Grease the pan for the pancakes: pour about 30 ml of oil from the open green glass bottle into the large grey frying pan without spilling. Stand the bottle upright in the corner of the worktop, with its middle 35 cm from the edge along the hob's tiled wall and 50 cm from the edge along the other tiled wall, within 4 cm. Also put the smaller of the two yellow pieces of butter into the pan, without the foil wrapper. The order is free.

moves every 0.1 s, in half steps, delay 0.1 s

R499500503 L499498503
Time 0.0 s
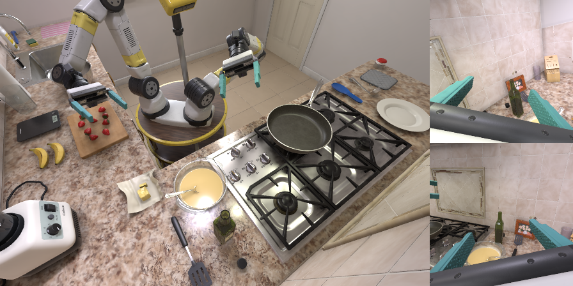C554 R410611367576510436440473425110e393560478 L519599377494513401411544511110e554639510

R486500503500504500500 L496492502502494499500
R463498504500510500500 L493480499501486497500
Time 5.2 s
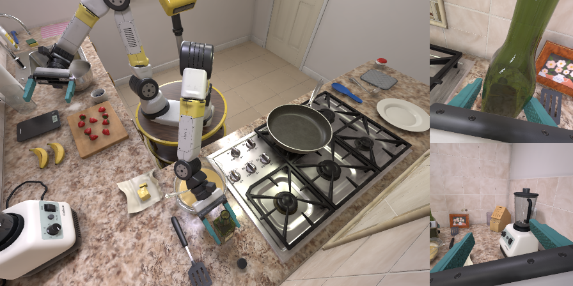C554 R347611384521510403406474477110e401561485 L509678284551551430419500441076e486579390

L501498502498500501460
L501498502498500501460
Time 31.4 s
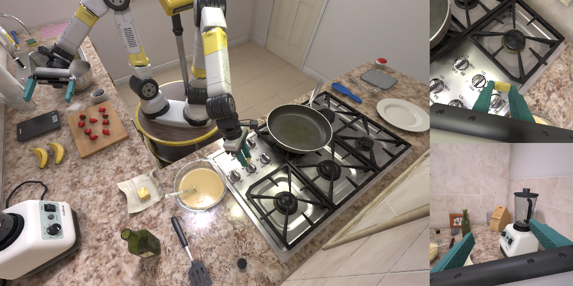C554 R347611384521510403406474477110e401561485 L533662349538591483460500409031e496561438

L587500569499480498500
L583500574499478498500
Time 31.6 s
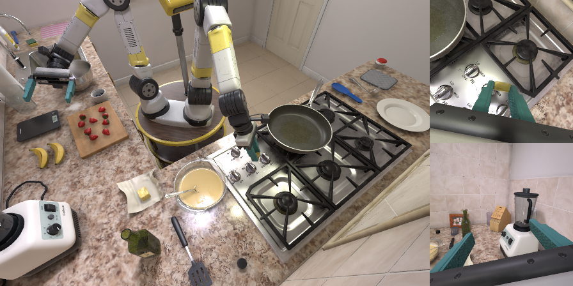C554 R347611384521510403406474477110e401561485 L543663356539591486467500406031e496561441

L579502576500480500500
L579504576502480499500
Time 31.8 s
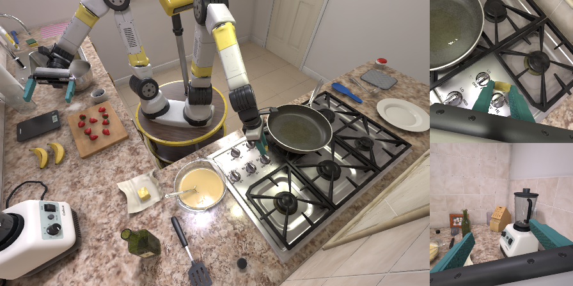C554 R347611384521510403406474477110e401561485 L552663364541591489474500403031e497561444

L578502578502480499500
L578502578500480500500
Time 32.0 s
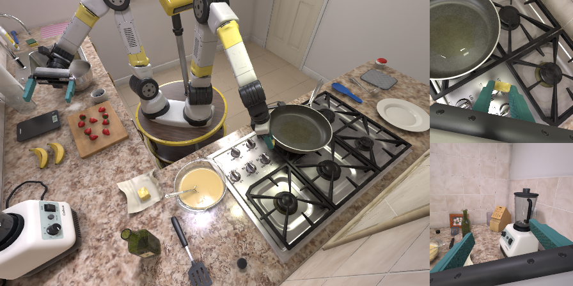C554 R347611384521510403406474477110e401561485 L560664372541591493482500402031e497561447

L578506578499482498500
L577512576501482497500
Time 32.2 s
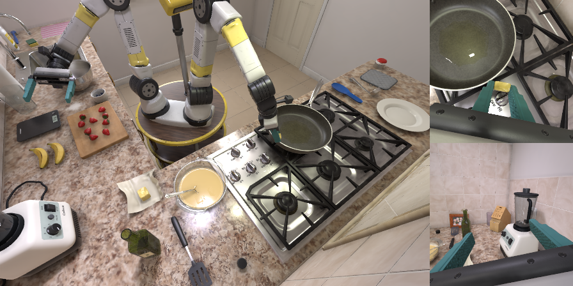C554 R347611384521510403406474477110e401561485 L569664381542591495489500401031e497561448

L575520576500484500500
L572528575500488500500
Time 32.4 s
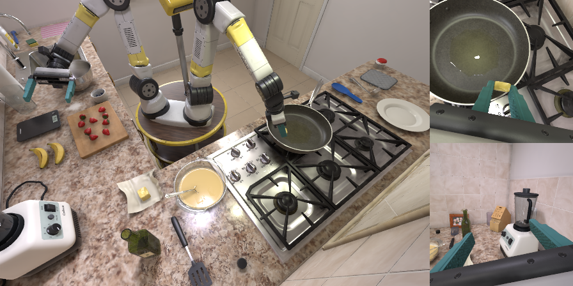C554 R347611384521510403406474477110e401561485 L578666389542591498495500400031e498561448

L569538574502490499500
L566544571502492499500
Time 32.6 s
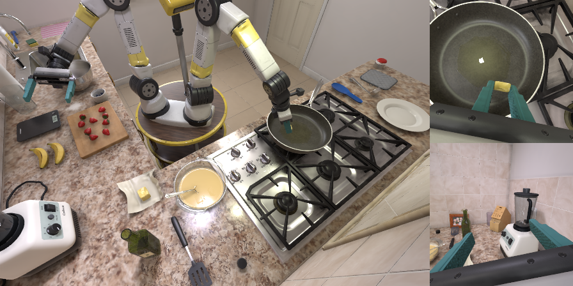C554 R348611384521510403406474477110e401561485 L585670397542591500500500400031e499561446

L557548560499494498500
L544548549499496498500
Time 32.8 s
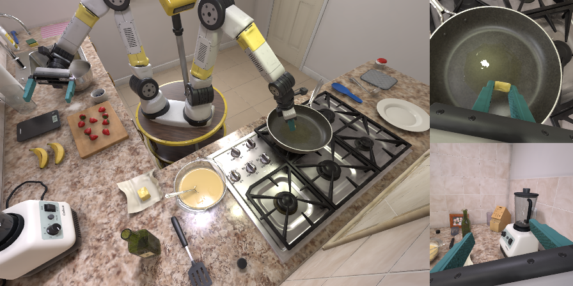C554 R348611384521510403406474477110e401561485 L593675404542591502503501400031e502562442

L524548528
L507546510
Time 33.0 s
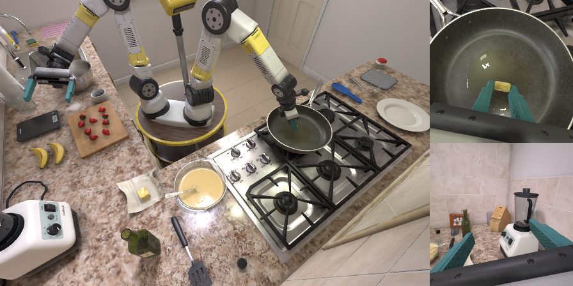C554 R348611384521510403406474477110e401561485 L597680409542591502504500400031e505563437

L499536503
L499522503
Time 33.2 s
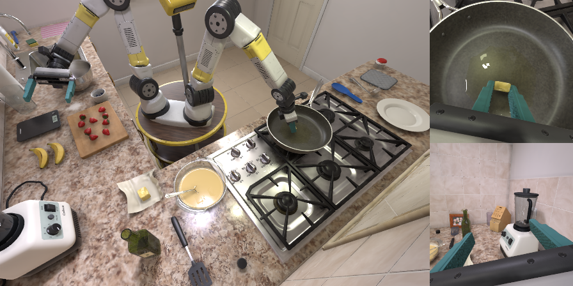C554 R348611384521510403406474477110e401561485 L597686409542591502504500400031e508565433

L499510503
hold
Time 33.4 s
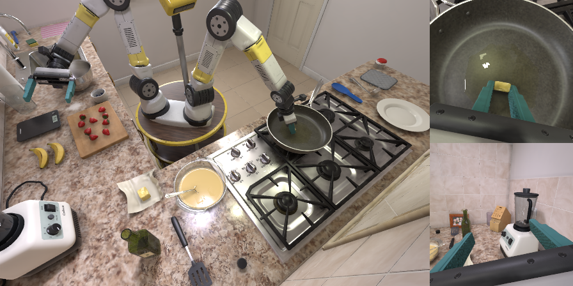C554 R348611384521510403406473477110e401561485 L597688409542591502504500400031e509565431

L498500501
hold
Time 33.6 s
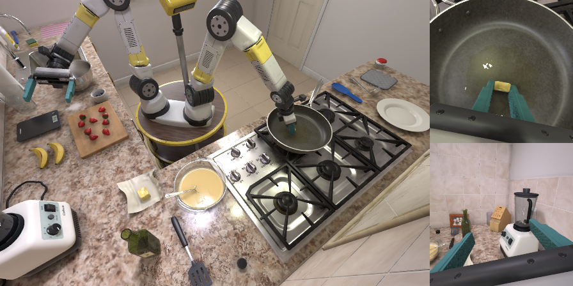C554 R348611384521510403406474477110e401561485 L597688409542591502504500400031e509565431

hold
hold
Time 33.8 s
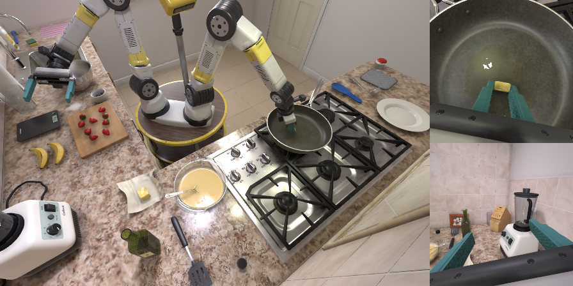C554 R348611384521510403406474477110e401561485 L597688409542591502504500400031e509565431

hold
hold
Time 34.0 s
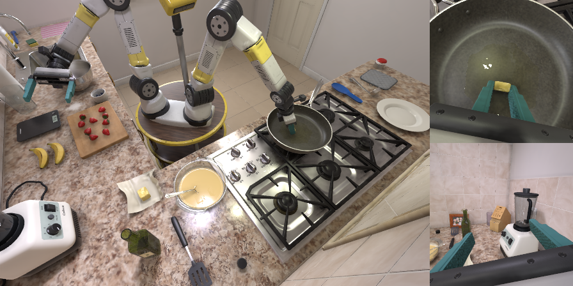C554 R348611384521510403406474477110e401561485 L597688409542591502504500400031e509565431

hold
L498498501500498500517
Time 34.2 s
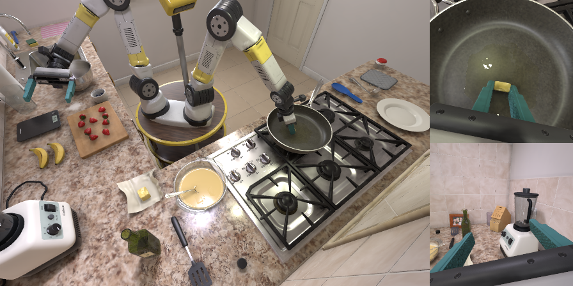C554 R348611384521510403406474477110e401561485 L597688409542591502504500400031e509565431

hold
hold
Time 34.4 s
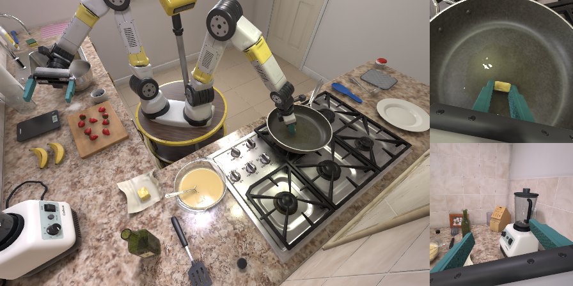C554 R348611384521510403406474477110e401561485 L597688409542591502505500400031e509565431

hold
hold
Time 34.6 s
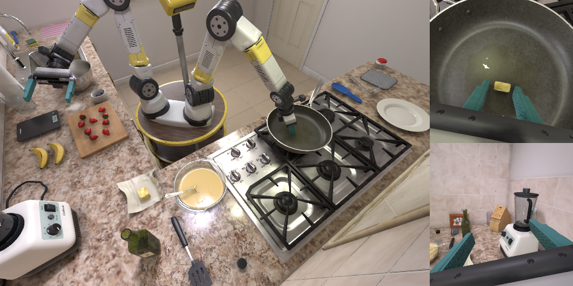C554 R348611384521510403406474477110e401561485 L597688409542591502505500400048e509565430

hold
hold
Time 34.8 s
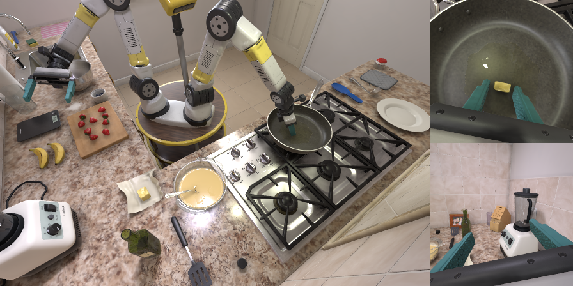C554 R348611384521510403406474477110e401561485 L597688409542591502505500400048e509565430

hold
L495490503
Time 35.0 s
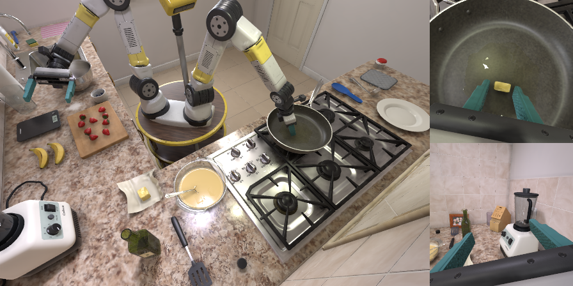C554 R348611384521510403406474477110e401561485 L597688409542591502505500400048e509565430

L488474502
L477452503
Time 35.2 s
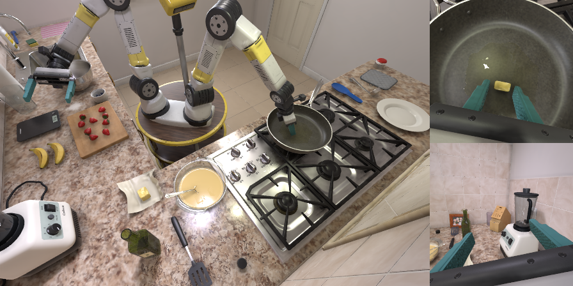C554 R348611384521510403406473477110e401561485 L596686409542591502505500400048e508565431

L467430502
L462418500
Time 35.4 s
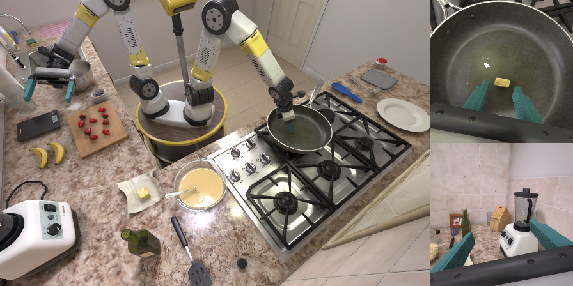C554 R348611384521510403406473477110e401561485 L593680409542591502505500400048e505563436

L462416500
L463420499
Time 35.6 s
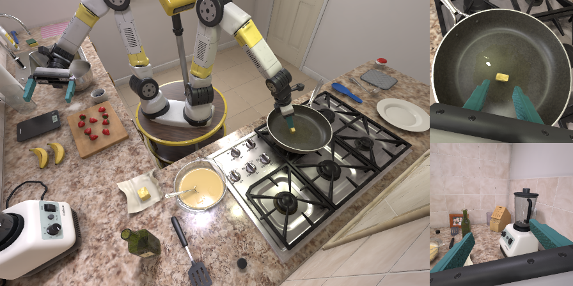C554 R348611384521510403406474477110e401561485 L589671409543590502504500400048e500561446

L466426500e467498561
L470438500
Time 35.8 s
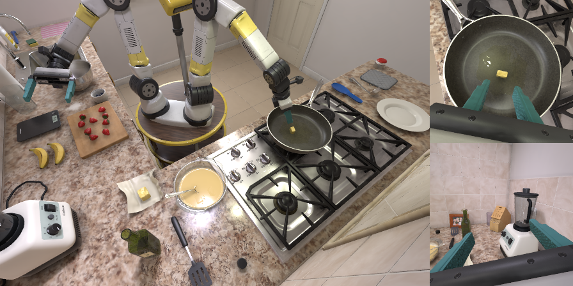C554 R348611384521510403406474477110e401561485 L585662409543590502504500400048e496561456

L480454501
L489474501
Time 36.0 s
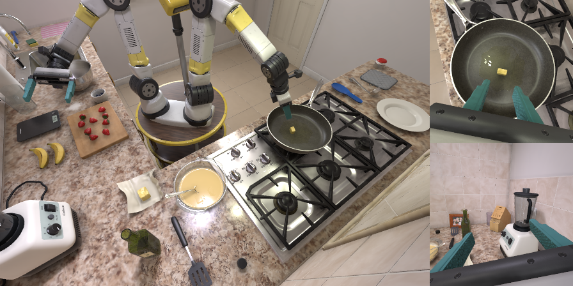C554 R347611384521510403406474477110e401561485 L582656409543590502505500400048e493561461

L496490500
L498496501
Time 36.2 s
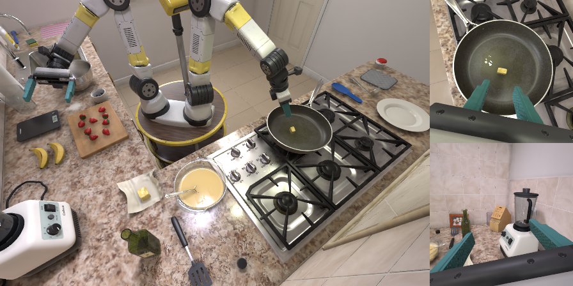C554 R347611384521510403406474477110e401561485 L581654409542591502505500400048e492561463

hold
hold
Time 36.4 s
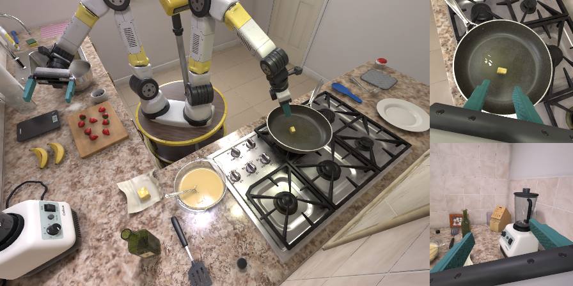C554 R347611384521510403406474477110e401561485 L581654408542591502505500400048e492561463

hold
hold
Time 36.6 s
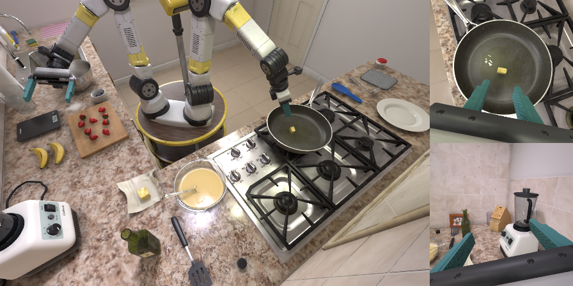C554 R347611384521510403406474477110e401561485 L581654408542591502505500400048e492561463

L502500504
hold
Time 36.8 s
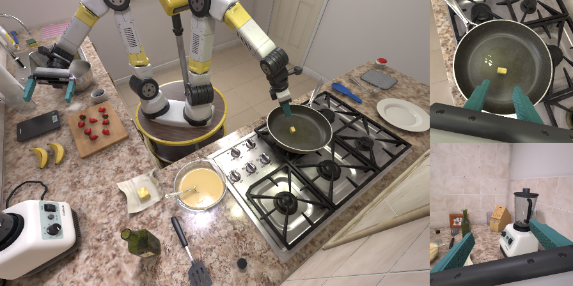C554 R347611384521510403406474477110e401561485 L581654408542591502505501400048e492561463

hold
hold
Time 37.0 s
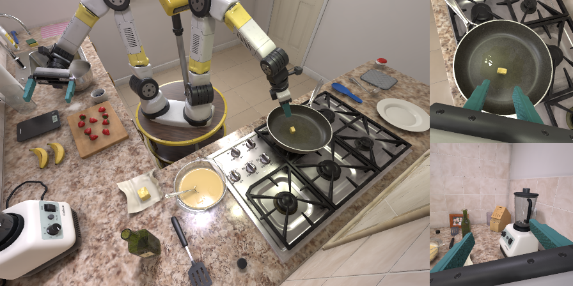C554 R347611384521510403406474477110e401561485 L581654409542591502505501400048e492561463

hold
hold
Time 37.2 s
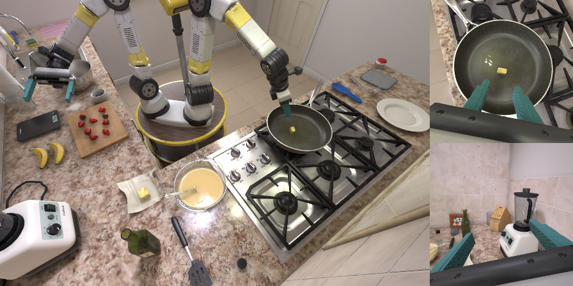C554 R347611384521510403406474477110e401561485 L581654409542591502505501400048e492561463

hold
hold
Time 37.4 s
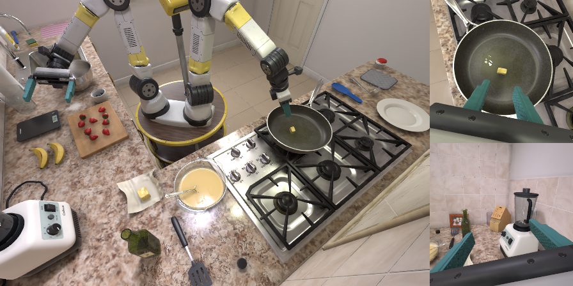C554 R347611384521510403406474477110e401561485 L581654409542591502505501400048e492561463

hold
hold
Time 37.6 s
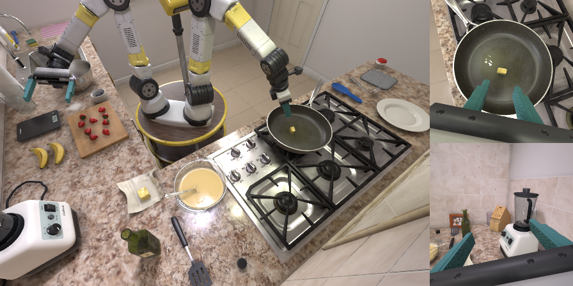C554 R347611384521510403406474477110e401561485 L581654409542591502505501400048e492561463

hold
hold
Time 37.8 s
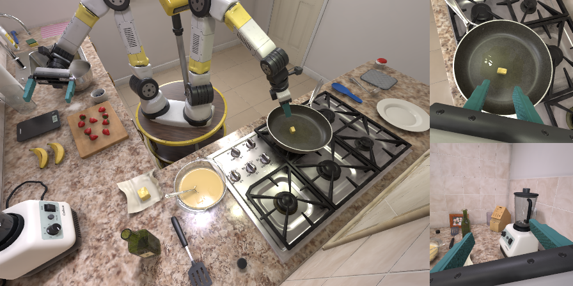C554 R347611384521510403406474477110e401561485 L581654409542591502505501400048e492561463

hold
hold
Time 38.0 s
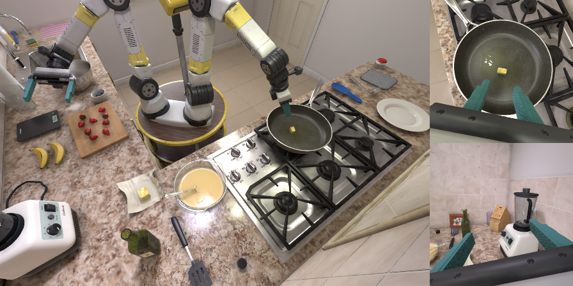C554 R347611384521510403406474477110e401561485 L581654409542591502505501400048e492561463

hold
hold
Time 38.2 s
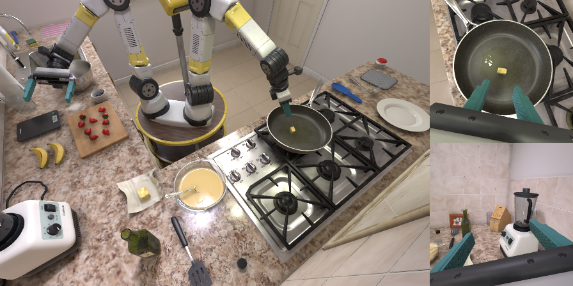C554 R347611384521510403406474477110e401561485 L581654409542591502505501400048e492561463

done
